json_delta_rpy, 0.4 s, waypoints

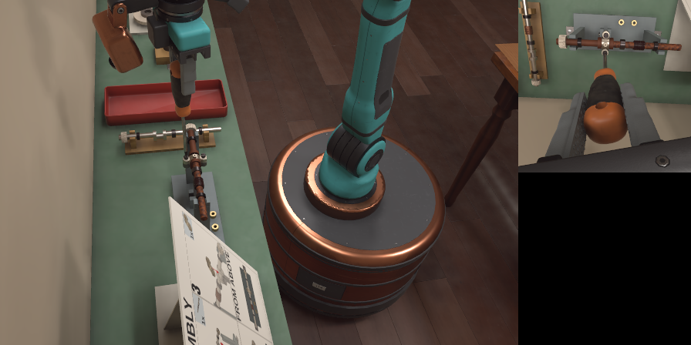R 630 212 1179, 0 -1 -100, -10 99 -1, 31. Camera 783 827 1684, -29 -59 -75, -93 36 8

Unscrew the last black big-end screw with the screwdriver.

{"arm": {"position": {"x": 1.5, "y": -1.4, "z": -1.2}, "rotation": {"roll": 0.2, "pitch": -0.2, "yaw": 58.2}, "grip": 0.00}}
